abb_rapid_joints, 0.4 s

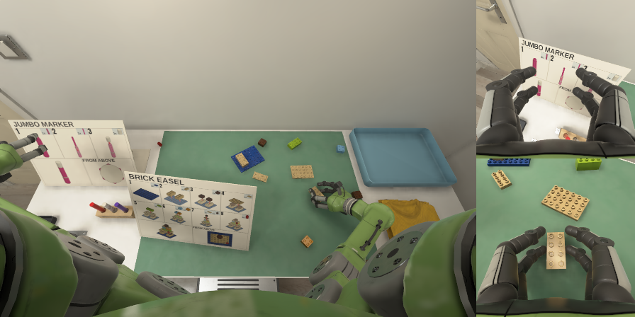R joints 51 -25 47 48 76 -88 15, 427 -328 31, 61 42 -67, 56 -83 0, 29, tips 18 -23 147, 18 23 147, -18 24 147, -18 -23 146. L joints 65 -27 88 49 62 -83 68, 436 620 357, 77 28 -57, 34 -94 0, 62, tips 18 39 147, 18 -39 147, -18 -39 147, -18 39 147. Torso joints 805. Base. Head 0 60. Camera 99 0 873, 50 0 -87, 0 -100 0
T_ROB_R: MoveAbsJ [50.7,-24.8,47.4,48.2,75.9,-87.7,14.6], vmax, fine, tool0;
T_ROB_R: g_MoveTo 29.3;
T_ROB_R: Set_thumb [18.0,-22.7,146.8];
T_ROB_R: Set_index [18.4,22.6,146.7];
T_ROB_R: Set_middle [-18.4,23.6,146.6];
T_ROB_R: Set_ring [-18.4,-23.1,146.4];
T_ROB_L: MoveAbsJ [65.4,-26.7,87.8,49.3,62.3,-83.1,68.5], vmax, fine, tool0;
T_ROB_L: g_MoveTo 61.7;
T_ROB_L: Set_thumb [18.4,39.1,146.9];
T_ROB_L: Set_index [18.4,-38.6,146.9];
T_ROB_L: Set_middle [-18.4,-38.6,146.9];
T_ROB_L: Set_ring [-18.4,38.6,146.9];
Set_torso [804.7];
Set_base [0.0,0.0,0.0];
Set_head [0.1,60.0];

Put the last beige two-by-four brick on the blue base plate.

T_ROB_R: MoveAbsJ [50.7,-24.9,47.5,48.3,75.9,-87.6,14.7], vmax, fine, tool0;
T_ROB_R: g_MoveTo 0.0;
T_ROB_R: Set_thumb [18.1,-4.2,139.9];
T_ROB_R: Set_index [18.4,-2.6,136.5];
T_ROB_R: Set_middle [-18.4,-2.3,136.4];
T_ROB_R: Set_ring [-18.4,2.3,136.3];
T_ROB_L: g_MoveTo 61.9;
T_ROB_L: Set_thumb [18.4,39.6,146.5];
T_ROB_L: Set_index [18.4,-38.8,146.9];
T_ROB_L: Set_middle [-18.4,-38.8,146.9];
T_ROB_L: Set_ring [-18.4,38.8,146.9];
Set_base [-0.1,0.0,0.0];
